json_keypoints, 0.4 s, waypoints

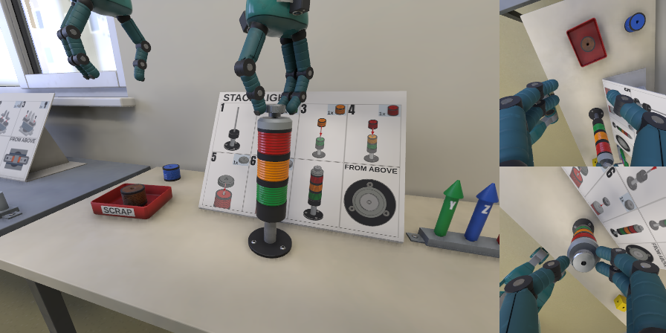R 499 85 246, 0 1 -100, 80 -60 0, 34, tips 0 -26 145, 12 25 147, -12 25 147. L 502 372 298, 1 0 -100, 95 -31 0, 63, tips 0 41 145, 12 -40 146, -12 -39 146. Base. Head 17 19. Camera 189 27 256, 90 28 -32, 29 -96 0
{"right": {"points": [498.9, 84.5, 366.3, 477.2, 101.2, 246.4, 520.7, 69.0, 246.2], "thumb": [0.0, -26.1, 145.4], "index": [11.5, 25.4, 147.2], "middle": [-11.5, 24.8, 147.0]}, "left": {"points": [501.5, 371.3, 418.3, 541.8, 358.8, 298.5, 462.6, 384.7, 298.1], "thumb": [0.0, 40.8, 145.4], "index": [11.5, -39.7, 146.4], "middle": [-11.5, -39.5, 146.5]}, "base": [0.0, 0.0, 0.000], "head": [0.297, 0.330]}

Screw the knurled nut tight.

{"right": {"points": [498.5, 82.2, 366.0, 472.4, 74.1, 245.9, 524.6, 91.8, 246.0], "thumb": [0.0, -26.6, 145.4], "index": [11.5, 25.7, 146.2], "middle": [-11.5, 25.6, 147.0]}, "left": {"points": [501.5, 371.3, 418.0, 541.6, 358.8, 298.2, 462.5, 384.7, 297.9], "thumb": [0.0, 40.4, 145.4], "index": [11.5, -39.4, 146.4], "middle": [-11.5, -39.7, 146.5]}}
